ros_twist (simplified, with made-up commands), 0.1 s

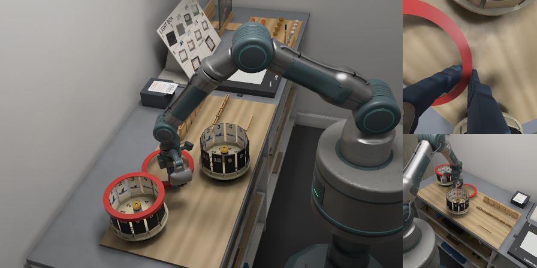R 642 -13 46, -1 3 -100, -37 93 3, 18. Base. Camera 455 1032 1175, 6 -75 -65, -100 -2 -7

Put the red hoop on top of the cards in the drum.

twist: {linear: {x: -0.002, y: -0.004, z: 0.137}, angular: {x: 0.00, y: 0.00, z: 0.00}}
gripper: {position: 0.000}
cmd_vel: {linear: {x: 0.000, y: 0.000}, angular: {z: 0.00}}
